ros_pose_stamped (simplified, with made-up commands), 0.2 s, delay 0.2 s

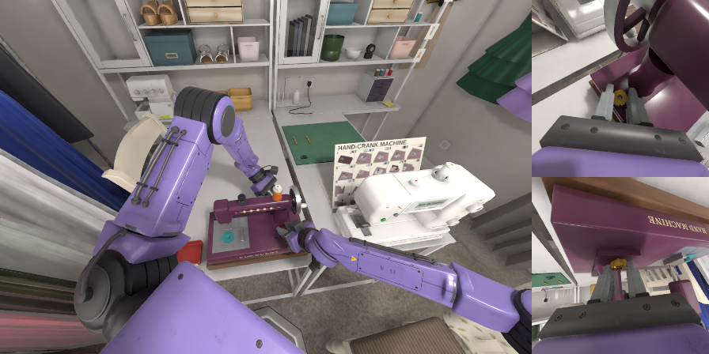R 402 138 125, 27 67 -69, -93 38 1, 25. L 491 213 124, -4 -71 -71, -100 7 -2, 25. Base. Camera 116 40 720, 58 35 -74, 52 -85 0
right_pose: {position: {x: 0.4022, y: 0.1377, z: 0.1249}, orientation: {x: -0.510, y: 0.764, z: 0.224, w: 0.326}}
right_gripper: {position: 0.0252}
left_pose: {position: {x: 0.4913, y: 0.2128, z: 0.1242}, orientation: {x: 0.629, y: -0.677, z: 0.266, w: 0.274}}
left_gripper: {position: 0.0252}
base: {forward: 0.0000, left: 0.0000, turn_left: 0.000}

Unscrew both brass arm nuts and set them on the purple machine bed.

right_pose: {position: {x: 0.4019, y: 0.1370, z: 0.1238}, orientation: {x: -0.551, y: 0.734, z: 0.241, w: 0.316}}
right_gripper: {position: 0.0000}
left_pose: {position: {x: 0.4908, y: 0.2135, z: 0.1230}, orientation: {x: 0.672, y: -0.634, z: 0.278, w: 0.265}}
left_gripper: {position: 0.0000}
